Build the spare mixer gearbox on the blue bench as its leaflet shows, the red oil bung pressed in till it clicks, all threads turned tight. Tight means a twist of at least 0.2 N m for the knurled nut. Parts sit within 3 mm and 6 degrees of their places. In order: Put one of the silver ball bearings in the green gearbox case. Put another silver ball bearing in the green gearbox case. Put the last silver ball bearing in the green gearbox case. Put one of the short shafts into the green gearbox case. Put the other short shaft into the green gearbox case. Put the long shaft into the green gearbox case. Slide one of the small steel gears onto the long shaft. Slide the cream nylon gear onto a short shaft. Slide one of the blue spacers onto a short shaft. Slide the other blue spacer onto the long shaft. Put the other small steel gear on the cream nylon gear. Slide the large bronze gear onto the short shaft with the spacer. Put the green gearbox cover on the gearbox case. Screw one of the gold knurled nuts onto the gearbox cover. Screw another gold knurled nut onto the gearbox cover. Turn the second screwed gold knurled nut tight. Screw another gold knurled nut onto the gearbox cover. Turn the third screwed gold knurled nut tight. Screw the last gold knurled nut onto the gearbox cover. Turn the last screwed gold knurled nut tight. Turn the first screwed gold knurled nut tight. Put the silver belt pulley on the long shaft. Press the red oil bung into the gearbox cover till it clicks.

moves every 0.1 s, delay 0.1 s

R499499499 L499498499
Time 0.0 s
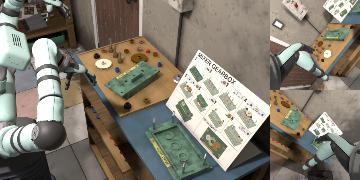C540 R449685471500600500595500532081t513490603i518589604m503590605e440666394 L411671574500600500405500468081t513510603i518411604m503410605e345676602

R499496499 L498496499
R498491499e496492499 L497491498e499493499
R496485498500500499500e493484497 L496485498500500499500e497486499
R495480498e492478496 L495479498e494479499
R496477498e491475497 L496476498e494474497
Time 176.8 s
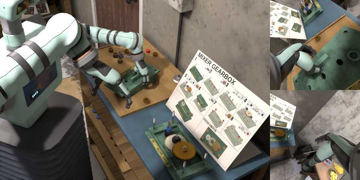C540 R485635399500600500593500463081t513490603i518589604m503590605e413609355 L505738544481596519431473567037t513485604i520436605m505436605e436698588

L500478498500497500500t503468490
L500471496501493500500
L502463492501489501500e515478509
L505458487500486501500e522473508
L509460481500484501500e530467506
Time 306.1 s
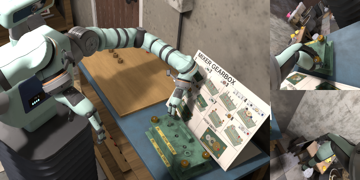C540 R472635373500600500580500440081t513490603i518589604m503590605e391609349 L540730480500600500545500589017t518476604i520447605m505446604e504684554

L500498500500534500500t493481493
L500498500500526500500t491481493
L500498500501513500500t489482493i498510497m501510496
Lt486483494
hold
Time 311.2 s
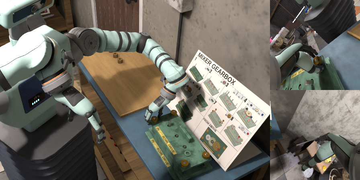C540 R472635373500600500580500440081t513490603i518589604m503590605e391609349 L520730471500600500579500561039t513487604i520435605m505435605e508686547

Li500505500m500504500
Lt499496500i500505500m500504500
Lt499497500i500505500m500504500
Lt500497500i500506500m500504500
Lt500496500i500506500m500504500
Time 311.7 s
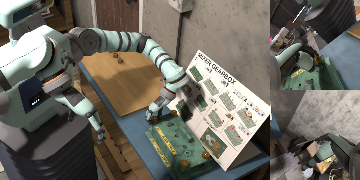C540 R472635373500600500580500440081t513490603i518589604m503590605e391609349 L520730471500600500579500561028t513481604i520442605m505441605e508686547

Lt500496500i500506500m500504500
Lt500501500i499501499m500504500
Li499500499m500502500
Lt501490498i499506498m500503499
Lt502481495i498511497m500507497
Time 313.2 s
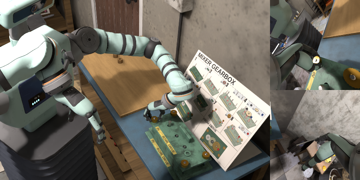C540 R472635373500600500580500440081t513490603i518589604m503590605e391609349 L520730471500600500598500479018t513478604i521448605m505446605e518683531

L499498500500534500500e512477480
L499498500500534500500e510479481
L499498500500534500500e508480482
L499498500500534499500e507481483
L499498500500534500500e505484485
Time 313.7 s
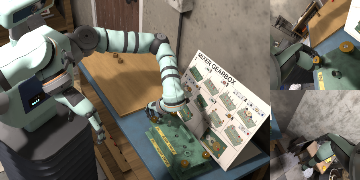C540 R472635373500600500580500440081t513490603i518589604m503590605e391609349 L521730471500600500565500424018t513478604i521448605m505446605e524671521

L499498500500534500500e504485487
L499498500500534500500e504483489
L500498500500534500500e503487492
L501498500500531500500t494477491m500506497e501492495
L501498500500519500500t492477492
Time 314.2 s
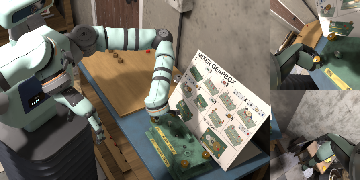C540 R472635373500600500580500440081t513490603i518589604m503590605e391609349 L520730471500600500505500400018t520478604i521447606m504449604e526662514

L501498500500507499500
Lt491478492i496516494
hold
Lt493484495i497512496m501505498
Lt498494499i500504499m501502499
L500498501t501500500i501500500m501500500
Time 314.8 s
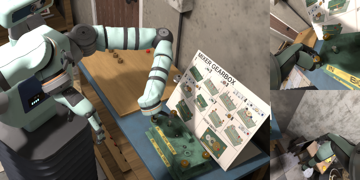C540 R472635373500600500580500440081t513490603i518589604m503590605e391609349 L520730471500600501488501401017t519477604i520446606m503448604e526661514

Lt501501500i501499500m500499500
Lt500501500i500498500m500498500
L501498500t499502500i500498500m500497500
L500497500t498505500i500493500m500494500
L499489501t496508500i499491499m501490500
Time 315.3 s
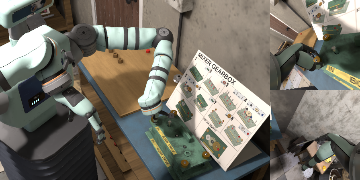C540 R472635373500600500580500440081t513490603i518589604m503590605e391609349 L521729471500600501487501401024t520480604i522443606m503444605e526661514

L499481501t495506500m502491500
L498478500t495503500m502495500e501479500
L499477500e500475498
L499476500t498500500e499477499
L499476500e498477498
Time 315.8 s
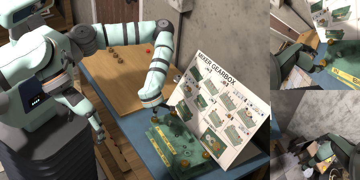C540 R472635373500600500580500440081t513490603i518589604m503590605e391609349 L521719471500600500487500401039t514486604i521435605m505435605e526652514

L499477501t499500500e498477500
L498477504e497480503
L490484518e495487516
L483490531
L487496524
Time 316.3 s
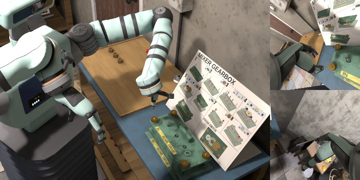C540 R472635372500600500580500440081t513490603i518589604m503590605e391609350 L518709476500600500487500401039t513486604i521435605m505435605e524641518

L495498509
hold
hold
hold
hold
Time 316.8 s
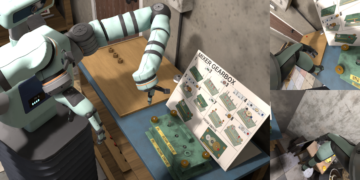C540 R472635373500600500580500440081t513490603i518589604m503590605e391609349 L516709480500600500488500401039t513486604i521435605m505435605e523640523

hold
L498500499498499500500
L497502496497496499500
L495503492495494498500e503512499
L493505487493491498500e503517499
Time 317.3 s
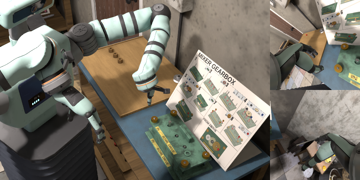C540 R472635373500600500580500440081t513490603i518589604m503590605e391609349 L515710479501600497492497400039t513486604i521435605m505435605e523640523

L492507485491488498500e503520499
L491508483489484497500e503525502
L489507482487480498500e501531503
L488507482486476499500e500533507
L489507482485472500500e497537508
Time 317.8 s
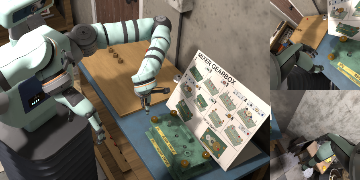C540 R472635373500600500580500440081t513490603i518589604m503590605e391609349 L511714468509597479521478405039t513486604i521435605m505435605e525653523

L490506483485467502500e494541512
L492503486485462504500e490541516
L495502490486457507500e486542520
L500500496488453509500e481542524
L505499503490450510500e475543528
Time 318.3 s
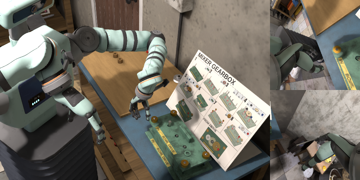C540 R472635373500600500580500440081t513490603i518589604m503590605e391609349 L508717460524591466578462451039t513486604i520435605m505435605e520674531

L510498511491446512500e469540531
L515498520493444514500e464535534
L519498529495443516500e459530535
L522498538496442516500e455523536
L522498547498443516500e453516536
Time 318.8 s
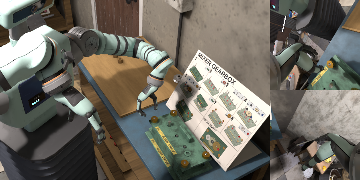C540 R472635373500600500580500441081t513490603i518589604m503590605e391609349 L516716471527595483584485552039t513486604i520435605m505435605e502694549

L521497554499444515500e452509535
L519495560499446514500e451502533
L516492563499449512500e452496530
L511489564500453510500e454491527
L507486562500457507500
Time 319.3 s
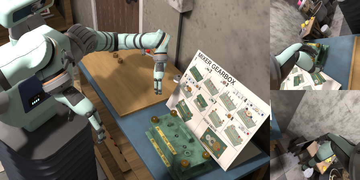C540 R472635373500600500580500440081t513490603i518589604m503590605e391609349 L526714504508600498499502600039t513486604i520435605m505435605e475698567

L504484558500461505500
L501483552501467504500
L499483545501472502500
L498484537501478501500e477486510
L498487527501484500500e483487508
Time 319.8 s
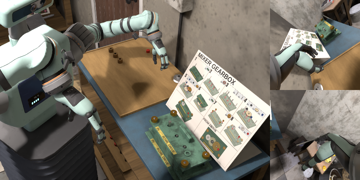C540 R472635373500600500580500440081t513490603i518589604m503590605e391609349 L527705534500600499438500578039t513486604i520435605m505435605e454691577

L498490517501489500500
L498494508
L498497502500499500500
hold
hold
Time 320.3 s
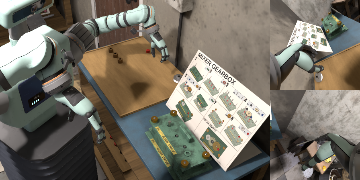C540 R472635373500600500580500440081t513490603i518589604m503590605e391609349 L527702541500600500427500569039t513486604i520435605m505435605e449687580

L509506505501497499500t500499500i499501500m500501500
L519513513501493499500t500496500
L527519518500491500500t501489499i499505500m500504500
L532524522500490500500t500497500i500501500m500501500
L535528523500488499500t500503500e519519488
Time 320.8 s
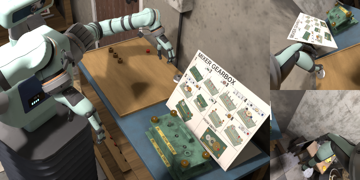C540 R472635373500600500580500440081t513490603i518589604m503590605e391609349 L536709547500600500421500561030t513480604i519438605m505438605e452690578

L535530523501487499500e520521485
L532533521501488499500
L528534519501488499500
L518529513501490499500
L509523506501494499500
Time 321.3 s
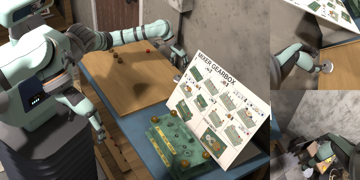C540 R472635373500600500580500440081t513490603i518589604m503590605e391609349 L554728559499600499409500542036t513485604i520437605m505437605e463699571

L503512502501497499500
hold
L498499500
hold
L499500500
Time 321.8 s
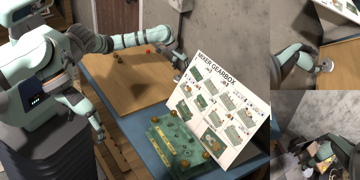C540 R472635373500600500580500440081t513490603i518589604m503590605e391609349 L556733560500600500407500538036t513485604i520437605m505437605e464703568

L499509501
L499518502
L499520501
L499517500e499512491
L498511500
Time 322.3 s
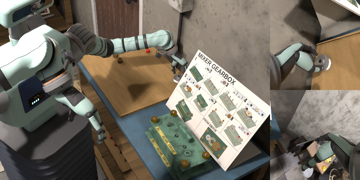C540 R472635373500600500580500440081t513490603i518589604m503590605e391609349 L556741560500600500408500538036t513485604i520437605m505437605e463706566

L498506500
hold
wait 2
Lt500495500i500504500m500504500
hold
Lt500499500i500504500m500504500
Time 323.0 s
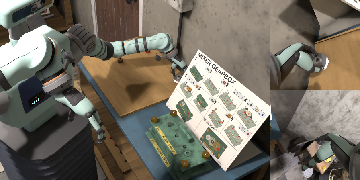C540 R472635373500600500580500440081t513490603i518589604m503590605e391609349 L556744560500600500407500538034t513484604i520437605m505438605e463708564

Lt500502500i500504500m500504500
Li500504500m500504500
Li500504500m500504500
Li500504500m500504500
Li500504500m500499500
Li500504500
